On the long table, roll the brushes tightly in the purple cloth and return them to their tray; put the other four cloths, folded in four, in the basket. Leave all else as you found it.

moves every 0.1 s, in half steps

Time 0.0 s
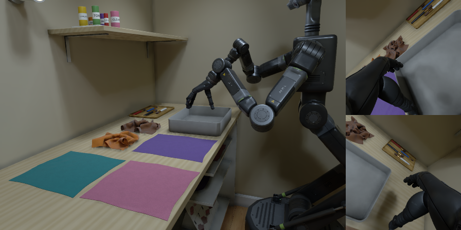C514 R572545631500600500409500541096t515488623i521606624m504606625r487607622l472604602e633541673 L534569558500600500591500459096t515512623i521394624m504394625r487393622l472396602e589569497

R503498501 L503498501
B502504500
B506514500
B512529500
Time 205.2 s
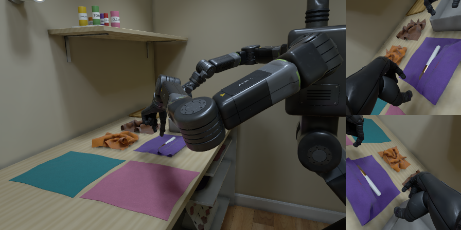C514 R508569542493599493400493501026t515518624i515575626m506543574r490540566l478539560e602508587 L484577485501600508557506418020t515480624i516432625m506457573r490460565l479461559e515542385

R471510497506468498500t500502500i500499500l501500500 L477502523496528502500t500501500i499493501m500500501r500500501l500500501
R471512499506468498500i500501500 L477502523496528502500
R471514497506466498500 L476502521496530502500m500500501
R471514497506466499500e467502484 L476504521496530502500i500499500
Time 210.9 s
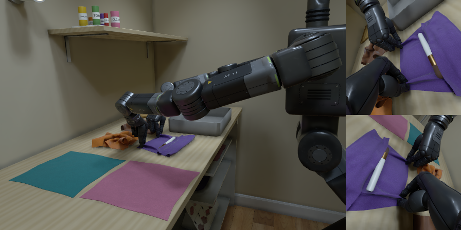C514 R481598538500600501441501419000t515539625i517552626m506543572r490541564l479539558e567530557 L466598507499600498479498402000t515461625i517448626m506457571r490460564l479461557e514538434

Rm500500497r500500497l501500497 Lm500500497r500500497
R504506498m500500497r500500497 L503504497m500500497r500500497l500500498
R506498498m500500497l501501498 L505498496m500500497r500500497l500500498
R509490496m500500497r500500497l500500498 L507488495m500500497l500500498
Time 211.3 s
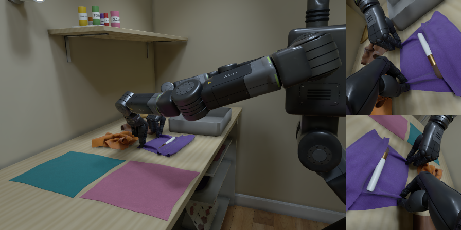C514 R482598538501600501441501419000t515540625i516553626m506543568r491540561l479539555e567530557 L466598506499600498479498402000t515461625i517448626m506456568r490460560l479460554e514538433

R510478498m500500497l500500498 L510476493m500500497r500499497l500499498
R510468498m500500497r499501497l500500498 L512468493m500500497l500499498
R511466495l500501498 L513470494m500499498
R511474495m500501498 L510474493m500499498r500499499l500499499
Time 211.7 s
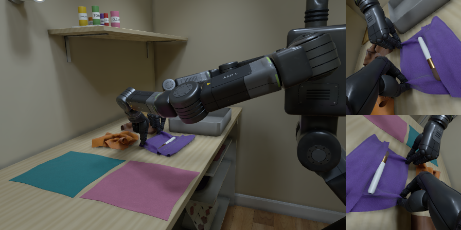C514 R483593537501600501441501419000t515540625i516553626m506543564r490541557l479540552e570527562 L468593506499600498479498402000t515461625i517448626m506456564r490459557l478459552e513538428

R506484498r500501499l500501499 L507484495l500499499
Rl500501499 Lr499499499
Rm500501499r500501499 Lr499499499
Rr500501499 L502498499r500499499
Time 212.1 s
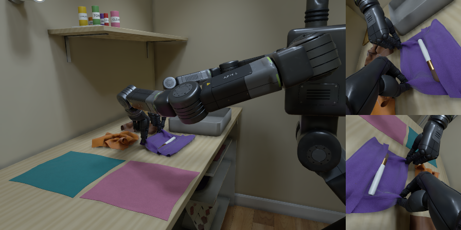C514 R483592537501600501441501419000t515540625i516553626m506545563r490542556l478541551e570526562 L468592505500600498479498402000t515461625i517448626m506455563r490458556l478458551e512538426

Rr500501499 Lr500499499
hold
hold
R504498500 L503496501
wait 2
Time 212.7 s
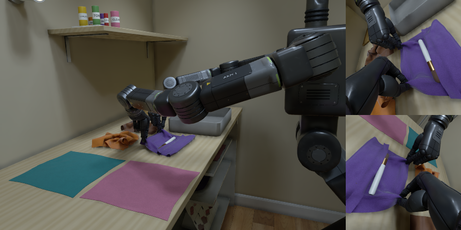C514 R484592537501600501441501419000t515540625i516553626m506545563r490543556l478541551e571526563 L468591506500600498479498402000t515461625i517448626m506455563r490457556l478458551e512538427

hold
R509492496501500502500 L508492494501500502500e495498483
R517486493502500504500 L516488491502500506500e492502466
R521482493504500505500 L520484487502500506500
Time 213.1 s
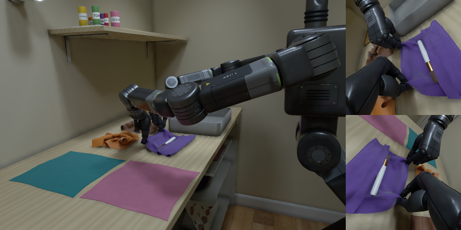C514 R485590537499600502441501419000t515540625i516553626m506545563r490543556l478541551e572526565 L470590505497600499479498402000t515461625i517448626m506455563r490457556l478458551e511538423

R523482492503500507500 L521484489502500506500
R525484491503500507500 L521484489502500506500
R525486491502500506500 L523484488503500507500
R525486491502500506500 L525484487503500507500
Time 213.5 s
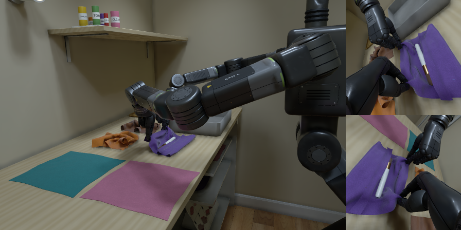C514 R490587535495600504441500419000t515540625i516553626m506545563r490543556l478541551e578523571 L474587503493600501479499402000t515461625i517448626m506455563r490457556l478458551e511539415

R528486488503500507500 L526486484503500507500
R529486487504500509500e526482526 L529488485505500507500
R533488486504498509500e526480524 L530488485506500508500
R534490488504500509500 L532490484504500509500
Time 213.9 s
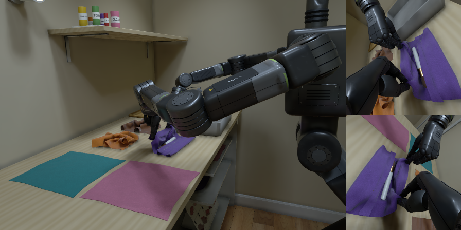C514 R495585533488599507441499419000t515540625i516553626m506545563r490543556l478541551e583520576 L480585500487599504479501402000t515461625i517448626m506455563r490457556l478458551e511541407

R535490485505500511500 L534490483505500511500
R537492484505500511500 L536494482505500511500
R537496484505500511500 L536496482505500511500
R535502485507500510500 L534502483505500511500
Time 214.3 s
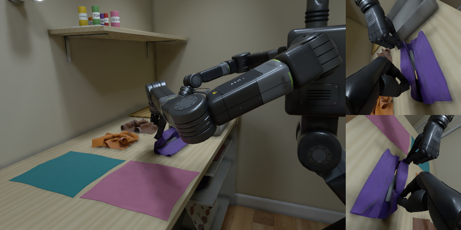C514 R502584530480598510441497419000t515540625i516553626m506545563r490543556l478541551e589517581 L486584497479598507479503402000t515461625i517448626m506455563r490457556l478458551e513543398

R535504485507500510500 L534504483505500511500
R535506485505500511500 L534508483505500511500
R535508485506500513500 L532508484506500513500
R535512485505500511500 L532510484505500511500
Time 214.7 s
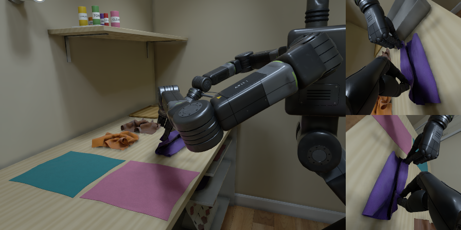C514 R508586527472595514441495419000t515540625i516553626m506545563r490543556l478541551e594517583 L492586494471595511478505403000t515461625i517448626m506455563r490457556l478458551e515545391

R535510485505500511500 L532510484505500511500
R533508486504500509500 L532510484504500509500
R533508486504500509500 L533508486504500509500
R531508486503500507500 L530506485503500507500e510504478
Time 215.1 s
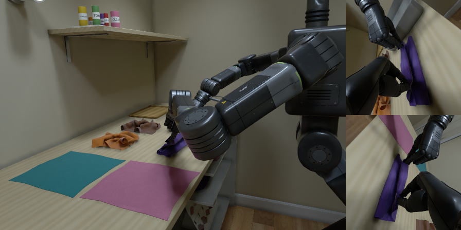C514 R514588524467593516442493419000t515540625i516553626m506545563r490543556l478541551e599521585 L498588492466593514478506403000t515461625i517448626m506455563r490457556l478458551e518548386

R529506487502500506500 L529506485502500506500
R528504488503500503500 L527504486502500504500
R528504488 L526502489502500504500
R526502489502500504500 L524502490
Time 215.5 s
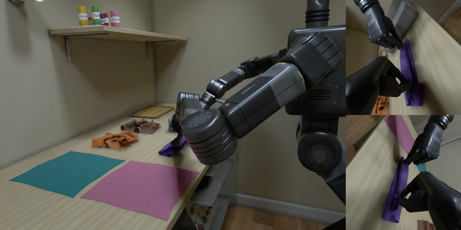C514 R519589522464592518442493419000t515540625i516553626m506545563r490543556l478541551e603524586 L503589489463591515478507403000t515461625i517448626m506455563r490457556l478458551e520549382

R526502491 L523500488501500502500
R524500490 L523502488501500502500
R522500490501500502500e510502502 L521500489
L514500492501500502500
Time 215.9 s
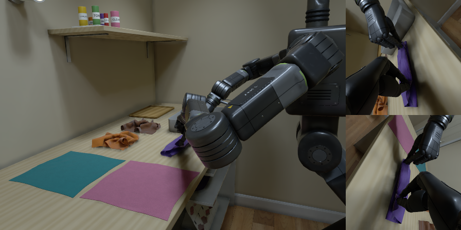C514 R524590520462591518442492419000t515540625i516553626m506545563r490543556l478541551e606526587 L508589487461591516478507403000t515461625i517448626m506455563r490457556l478458551e522550379

hold
hold
R502498499
hold
